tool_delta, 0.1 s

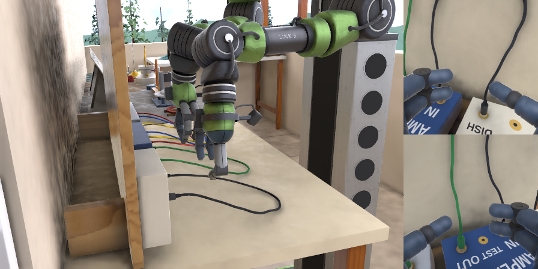R -43 285 864, 5 92 -39, 32 -39 -86, 42, tips 0 -30 130, 12 29 131, -12 29 131. L 6 284 691, -15 94 31, 20 33 -92, 41, tips 0 30 130, 12 -28 131, -12 -29 131. Base. Camera 395, -1 30 95, 100 3 0

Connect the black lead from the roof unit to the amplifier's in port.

R543445466500500500503t500498500i500502500m500502500 L539482496500500500503t500502500i500498500m500498500 B500500500
